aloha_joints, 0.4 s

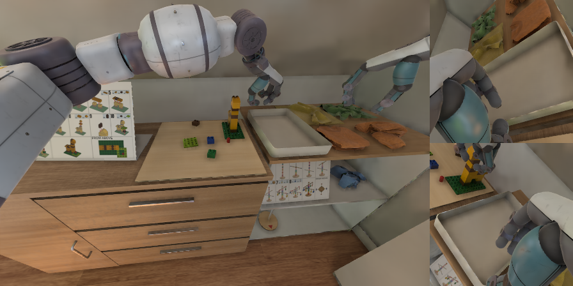R joints 123 62 -59 96 98 -83 -9, 757 -333 1091, 0 0 -100, 71 70 0, 45, tips 21 25 153, 30 90 154, 6 90 154. L joints 138 29 -87 94 83 -64 9, 825 -47 1038, 19 13 -97, -57 82 -1, 9, tips 24 -37 133, 26 -79 135, 9 -54 93. Torso joints 284. Base. Camera 261 17 1248, 79 16 -59, 20 -98 0
[2.415, 0.513, -1.515, 1.636, 1.444, -1.109, 0.153, 0.07, 0.024, -0.037, 0.133, 0.026, -0.079, 0.135, 0.009, -0.054, 0.093, 2.153, 1.074, -1.023, 1.675, 1.712, -1.442, -0.154, 0.38, 0.021, 0.025, 0.153, 0.030, 0.090, 0.154, 0.006, 0.090, 0.154, 0.284, 0.000, 0.000, 0.000]

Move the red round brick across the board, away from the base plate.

[2.349, 0.668, -1.567, 1.755, 1.401, -1.018, 0.032, 0.07, 0.024, -0.037, 0.133, 0.026, -0.079, 0.135, 0.009, -0.054, 0.093, 2.159, 1.072, -1.022, 1.673, 1.712, -1.447, -0.153, 0.38, 0.021, 0.025, 0.153, 0.030, 0.091, 0.154, 0.006, 0.090, 0.154, 0.281, 0.000, 0.000, 0.000]
